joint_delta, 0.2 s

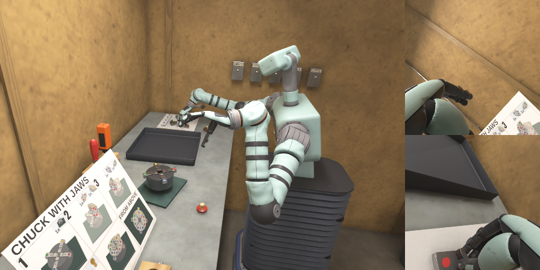R joints 51 55 -10 71 99 -88 -5, 637 -377 32, 0 0 -100, 81 59 0, 5, tips 13 30 105, 18 47 105, 3 48 105. L joints 33 61 43 140 81 -124 68, 439 441 341, 63 32 -71, -69 -17 -70, 81, tips 13 10 103, 18 -89 104, 3 -90 105. Torso joints 157. Base. Camera 317 1174 678, 11 -90 -41, -99 -15 6

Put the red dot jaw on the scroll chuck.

R500501500501501499502495t501509496i499493498m500498499 Lt500500500i500500500m500500500 B500500500
